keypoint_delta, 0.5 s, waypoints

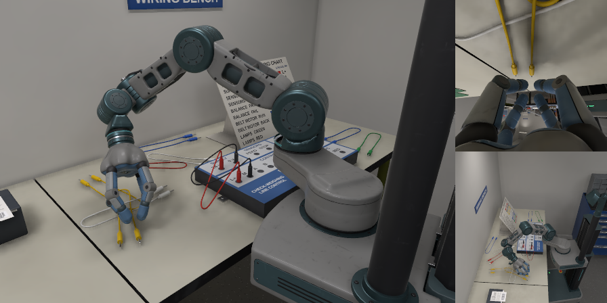R -206 436 645, 25 74 -62, 85 -48 -22, 23, tips 0 -21 158, 21 0 157, 0 21 157, -21 0 158. Base. Camera 1317, 0 41 91, 100 0 0

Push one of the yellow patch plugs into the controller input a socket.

R497549511505482477511472481t500500500i500500500m500501500r500500500 B500500500
